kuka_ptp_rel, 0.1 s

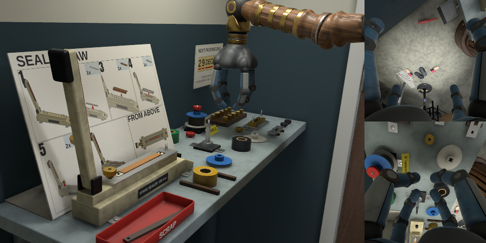R joints 8 -3 22 103 2 -100 -159, 460 -459 113, 0 1 -100, -64 77 1, 36, tips 0 -28 179, 27 0 179, 0 28 179, -28 0 179. L joints -31 51 80 91 -50 -98 37, 679 408 285, 0 0 -100, 0 -100 0, 195, tips 0 110 179, 110 0 179, 0 -110 179, -110 0 179. Torso joints 697. Base. Camera 270 694 365, 28 -92 -26, -95 -30 5

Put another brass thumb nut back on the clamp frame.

R: PTP_REL {A1 1.35, A2 0.99, A3 1.49, A4 -2.49, A5 -0.36, A6 1.56, A7 -2.92}
R: GRIP(36.0)
